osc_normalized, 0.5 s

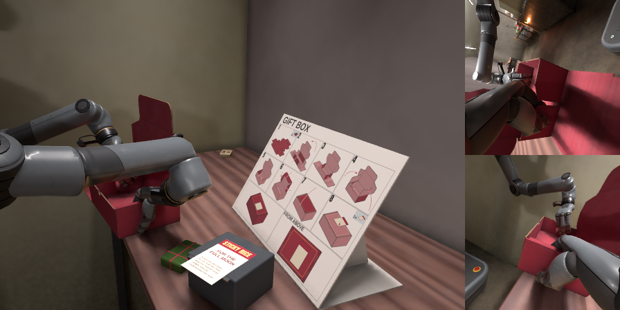R 584 -111 21, -32 20 -93, -2 98 22, 10, tips 14 37 124, 25 61 123, 6 66 124, -14 64 120. L 618 138 44, 48 -15 -86, 30 95 0, 0, tips 15 -39 123, 24 -55 126, 6 -51 124, -13 -46 119. Base. Camera 402 -856 429, 49 82 -29, 86 -51 2

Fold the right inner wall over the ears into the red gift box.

[0.019, 0.011, 0.141, -0.065, -0.201, 0.053, 0.69, -0.020, -0.105, 0.029, -0.001, 0.030, 0.006, 0.000, 0.020, 0.000, 0.001, 0.024, 0.004, 0.000, 0.000, -0.002, 0.000, 0.000, 0.000, 1.00, 0.000, 0.000, 0.000, 0.000, 0.000, 0.000, 0.000, 0.000, 0.000, 0.000, 0.000, 0.000, 0.000, 0.000, 0.002]
